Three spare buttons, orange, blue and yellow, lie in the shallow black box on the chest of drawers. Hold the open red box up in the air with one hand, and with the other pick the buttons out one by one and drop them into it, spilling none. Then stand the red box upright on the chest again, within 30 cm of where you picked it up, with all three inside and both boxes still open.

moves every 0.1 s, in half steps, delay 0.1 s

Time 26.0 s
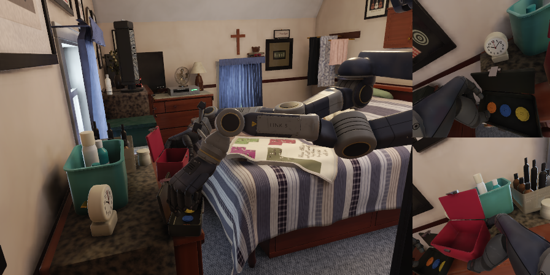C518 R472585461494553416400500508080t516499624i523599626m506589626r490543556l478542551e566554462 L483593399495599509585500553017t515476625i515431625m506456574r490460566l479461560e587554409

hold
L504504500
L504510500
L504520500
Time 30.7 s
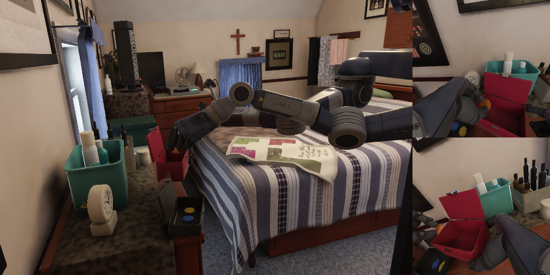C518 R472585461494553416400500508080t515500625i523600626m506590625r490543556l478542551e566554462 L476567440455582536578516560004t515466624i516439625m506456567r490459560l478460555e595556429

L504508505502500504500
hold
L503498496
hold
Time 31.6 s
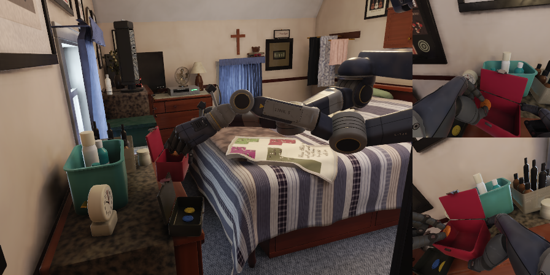C518 R472585461494553416400500508080t515501625i523601626m506590626r490543556l478542551e566554462 L475569442452580537577518561004t515466624i516439625m506456567r490459560l478460555e596558430

hold
Lt500499500i500501500m500500501r500500501
L504498498t500503500i500498500m500500502r500500502l501501502
Lt500508501i500493501m500500505l501502503
Lt500510501i500492501m500500505r500500502l501501503
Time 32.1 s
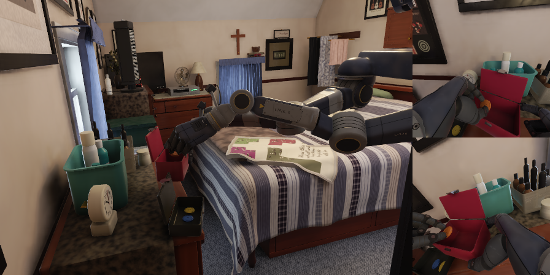C518 R472585461494553416400500508080t516501625i523601626m506590626r490543556l478542551e566554462 L475569442452580537577518561007t515468624i516437625m506457570r490459562l479461556e596558429

Lm500500505r500500502l500501502
Lm500500502r500500502l500500502
Lm500500501r500500502
hold
Rt502535498i501492502 Lr500501501
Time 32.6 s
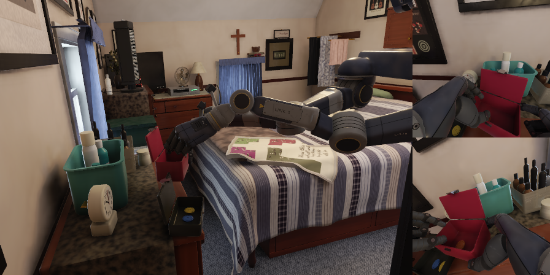C518 R472585461494553416400500508080t516501625i523601626m506590626r490543556l478542551e566554462 L475569442452580537577518561017t515476625i516431626m506457574r490459565l478461559e596558429

Lr500501501
L505492496499500498500
L505484491
L509476476497500495500
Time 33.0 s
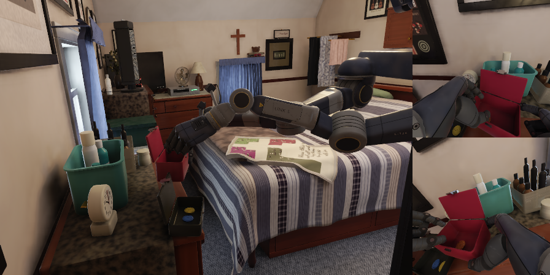C518 R472585461494553416400500508080t515501625i524601626m506590626r490543556l478542551e566554462 L475568442453580537577517561018t515476625i516431626m506457574r490460566l479461559e595557429

L514472458494500487500
L518478439490498483500
L522498425487498477500
L521524424484498476500
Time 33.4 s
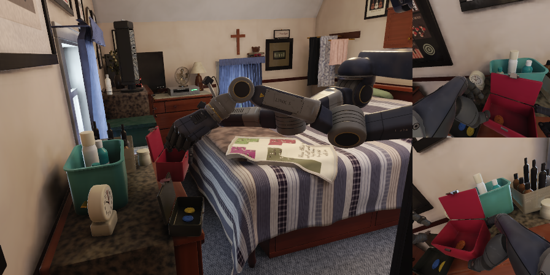C518 R472585461494553416400500508080t515501625i524601626m506590626r490543556l478542551e566554462 L479565430463588531579512561018t515476625i516431626m506457574r490460566l479461559e593553426

L519552427484498475500
L517574437484498475500
L515584442485498474500
L514582449486496476500
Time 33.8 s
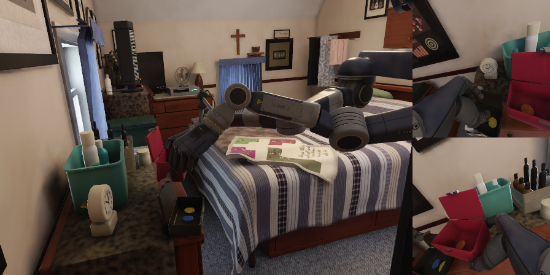C518 R472585461494553416400500508080t515501625i524601626m506590626r490543556l478542551e566554462 L482578417478595520579505561018t515476625i516431626m506457574r490460566l479461559e591553420

L514570458487498482500
Rt504535498i499492502m499480497 L513552472492500488500
L508534485
L506514495499498498500
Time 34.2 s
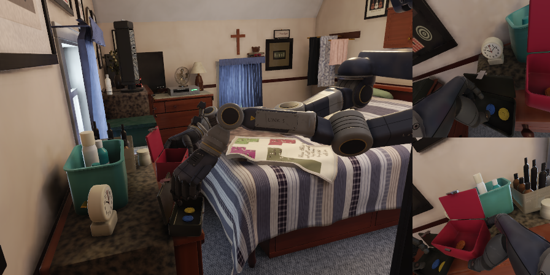C518 R472585461494553416400500508080t515501625i524601626m506590626r490543556l478542551e566554462 L483592409490599513579500562018t515476625i516431626m506457574r490460566l479461559e589554414

hold
L505498497
hold
L505498497
L505500497
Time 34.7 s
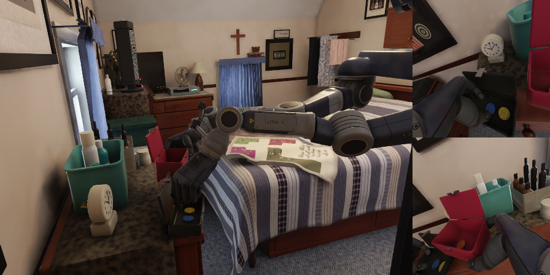C518 R472585461494553416400500508080t516501625i523601626m505590626r490543556l478542551e566554462 L483593408490599513578500562018t515476625i516431626m506457574r490460566l479461559e588554413

L505504497
L505512497
L504522498
L504528498
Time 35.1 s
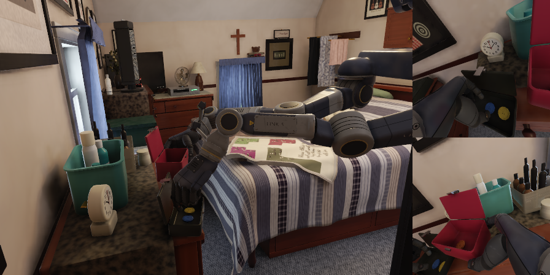C518 R472585461494553416400500508080t516501625i523601626m505590626r490543556l478542551e566554462 L483596408490599513578500562018t515476625i516431626m506457574r490460566l479461559e588554413

L505532497
L505530497
L506524499
Rt502535498 L506514499
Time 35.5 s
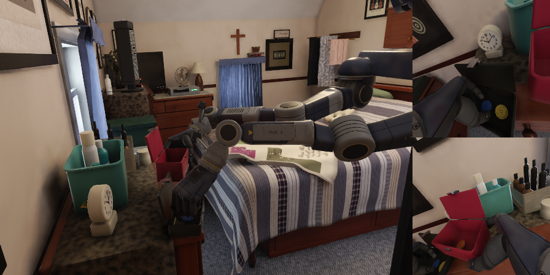C518 R472585461494553416400500508080t516501625i523601626m505590626r490543556l478542551e566554462 L483603408491599513578499562018t515476625i516431626m506457574r490460566l479461559e588556411

L506506499
L506506499i499499500
hold
hold
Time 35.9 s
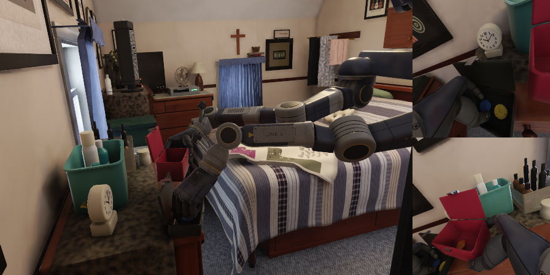C518 R472585461494553416400500508080t515501625i523601626m505590626r490543556l478542551e566554462 L483604408490599513578500562017t515476625i515432625m507457574r490460566l479461559e588556411

L508500498t500494500i500504500
L508496498i500505500
Lt500494500i500506500
Lt500494500i500504500
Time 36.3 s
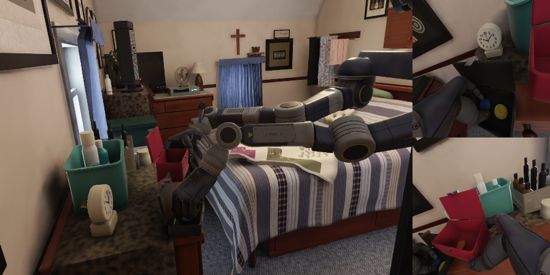C518 R472585461494553416400500508080t515501625i523601626m505590626r490543556l478542551e566554462 L483603408490599513578500562011t515472625i515434626m507457574r490460566l479461559e588557411

Lt500495499i501504499
Lt500494498i501506498m500500497r500500497l501499498
hold
Lt500495499i501506499m500500497r500500497l501500497
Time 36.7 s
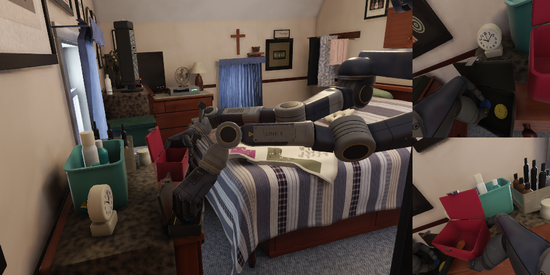C518 R472585461494553416400500508080t515501625i523601626m505590626r490543556l478542551e566554462 L483603408490599513578500562004t516467624i516439625m507456573r490460564l479461558e588556411

Lt500495499m500500497r500500497l500500498
Lm500500497l500500498
Li500504499m500500497r500499498l500499498
Lm500500497r500499498l500499498
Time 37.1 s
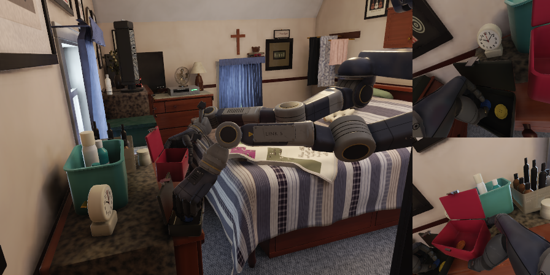C518 R472585461494553416400500508080t515501625i523601626m505590626r490543556l478542551e566554462 L483603408490599513578500562004t515467624i516440625m507456568r490460561l479460555e588556411

hold
hold
L508496498
L508490498
L506474499t500496499i500503499r500499499
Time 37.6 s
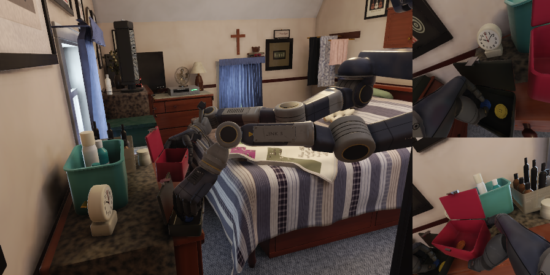C518 R472585461494553416400500508080t515501625i523601626m505590626r490543556l478542551e566554462 L483603408491599513578500562004t515467624i516440625m507456566r490459559l478459554e588557411

L505456502t500497499m500500501r500499500
L504438509503502505500
L502426519504502509500r500500501l500500501e501480522
L500420533508502512500
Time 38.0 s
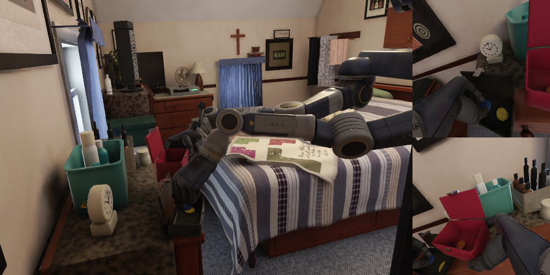C518 R472585461494553416400500508080t515501625i523601626m505590626r490543556l478542551e566554462 L483593410488598514579501562004t515467624i516440625m507456567r490458559l478459554e589555413

L496416544510502517500
L496418548512502521500
L494422554513502523500
L493430561513502523500
